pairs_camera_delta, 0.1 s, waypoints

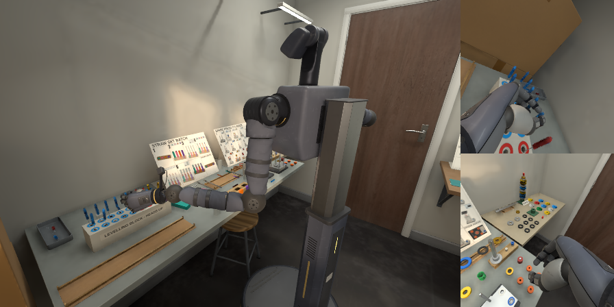R 457 -113 1531, -40 80 46, 41 -29 86, 5, tips 15 32 125, 15 61 125, 7 43 74, -10 40 66, -21 39 59. L -435 173 887, -75 0 67, 64 -26 72, 0, tips 15 -38 125, 16 -58 125, 6 -44 72, -10 -40 64, -22 -40 58. Base. Camera 603, 1 -95 -32

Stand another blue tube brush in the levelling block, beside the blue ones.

R: position x=+1 y=+0 z=+0 grip=+1 thumb thumb_x=+0 thumb_y=+0 thumb_z=+0 index index_x=+0 index_y=+0 index_z=+0 middle middle_x=+0 middle_y=+0 middle_z=+0 ring ring_x=+0 ring_y=+0 ring_z=+0 little little_x=+0 little_y=-1 little_z=+0 | L: position x=+0 y=+0 z=+0 grip=+2 thumb thumb_x=+0 thumb_y=+3 thumb_z=+0 index index_x=-1 index_y=-3 index_z=+0 middle middle_x=+0 middle_y=+0 middle_z=+0 ring ring_x=+0 ring_y=+0 ring_z=+0 little little_x=+0 little_y=+0 little_z=+1 | base forward=+0 left=+0 turn_left=+0.0
